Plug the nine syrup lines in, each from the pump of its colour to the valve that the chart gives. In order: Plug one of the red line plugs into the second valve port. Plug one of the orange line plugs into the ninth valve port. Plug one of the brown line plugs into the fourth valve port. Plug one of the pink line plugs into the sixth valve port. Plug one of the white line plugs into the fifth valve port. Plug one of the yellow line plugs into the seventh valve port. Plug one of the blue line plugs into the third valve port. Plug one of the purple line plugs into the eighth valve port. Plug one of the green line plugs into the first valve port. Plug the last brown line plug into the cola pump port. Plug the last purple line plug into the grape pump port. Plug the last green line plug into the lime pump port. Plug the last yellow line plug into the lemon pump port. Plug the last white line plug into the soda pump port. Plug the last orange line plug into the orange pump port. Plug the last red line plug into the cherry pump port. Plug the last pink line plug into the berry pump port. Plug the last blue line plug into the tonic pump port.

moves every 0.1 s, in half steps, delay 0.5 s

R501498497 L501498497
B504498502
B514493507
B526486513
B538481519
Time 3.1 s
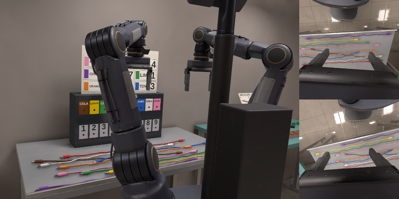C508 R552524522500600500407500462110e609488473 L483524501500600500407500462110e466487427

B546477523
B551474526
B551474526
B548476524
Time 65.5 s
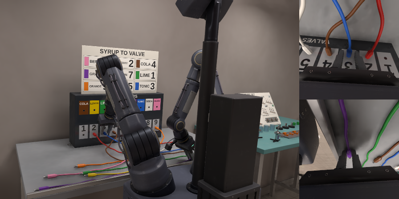C508 R557614552544585530443500582014e560491543 L440597595473585545414500449030e458503503

R465460557502462499500 L494498430500464500500
R461468562502462499500 L495500428500462500500
R457476564500462500500 L495502428498464501500
R455482565501462502500 L494504430498464501500
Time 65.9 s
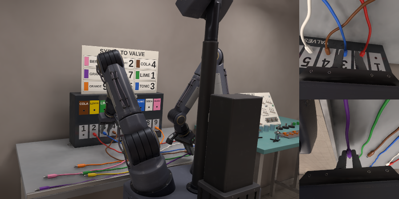C508 R554603556539585536432500573014e575487538 L441593584469585543419500441030e462496495

R455488565503464501500 L494504430500464500500
R455492565503462501500 L496504425500462500500
R455494565501462502500 L495506428498464501500
R455496565500462500500 L496508429498464501500
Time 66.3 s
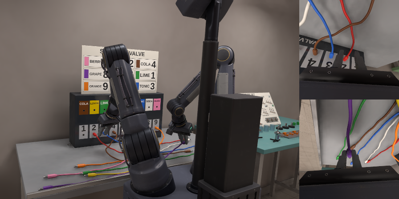C508 R546595569528585545414501551014e582487538 L440593569459585533438501421030e467492489

R455498565500462500500 L495508428500464500500
R453500564501462502500 L495508428500464500500
R453500564501462502500 L495508428500464500500
R454502563501464502500 L495510428500464500500
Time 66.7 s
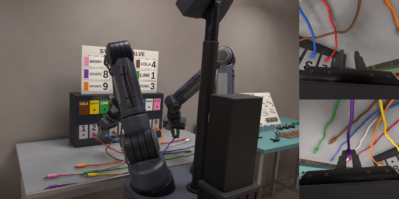C508 R536593583513585552403500525014e581488541 L439594553451585520462500407030e470489485

R454504563501462502500 L497510427498462501500
R454506563500462500500 L498510428498462501500
R457508559500464500500 L498510428500464500500
R461510555501466502500 L497510427500464500500
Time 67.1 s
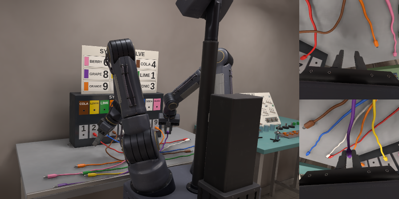C508 R525593598499585553400500497014e579490546 L438596538447585506489500401030e471488481

R466512546501470502500 L497508431499466498500
R472512538501476502500 L498508437500468500500
R478512530500484500500 L497508445500472500500
R482512526 L499506455500478500500
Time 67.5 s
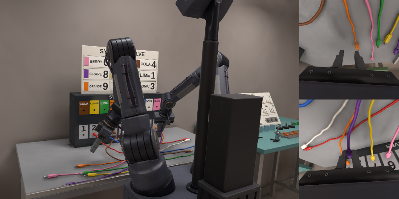C508 R515594612484585551405501469014e576494554 L437599522448585491517500401030e471488478

R487510518 L499506460498484501500
L500506466500492500500
R502498499501500502500 L500504475500496500500
L501500488
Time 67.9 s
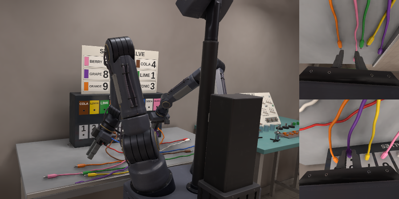C508 R508597622473584547413500450014e575499562 L437601508452585479541500409030e470487475

hold
hold
hold
hold
